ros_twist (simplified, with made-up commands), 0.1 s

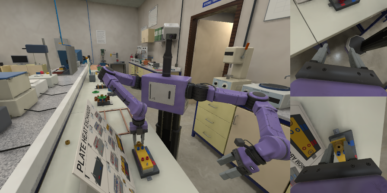R 424 -4 1011, 0 0 -100, -65 76 0, 34. L 412 415 1032, 11 -67 -74, -99 -15 -1, 67. Base. Camera 957 326 1505, -83 -45 -33, -49 87 2

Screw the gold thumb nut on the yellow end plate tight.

right_twist: {linear: {x: 0.000, y: 0.000, z: 0.000}, angular: {x: 0.01, y: 0.00, z: 0.05}}
right_gripper: {position: 0.034}
left_twist: {linear: {x: 0.000, y: 0.000, z: 0.000}, angular: {x: 0.00, y: 0.00, z: 0.00}}
left_gripper: {position: 0.067}
cmd_vel: {linear: {x: 0.000, y: 0.000}, angular: {z: 0.00}}
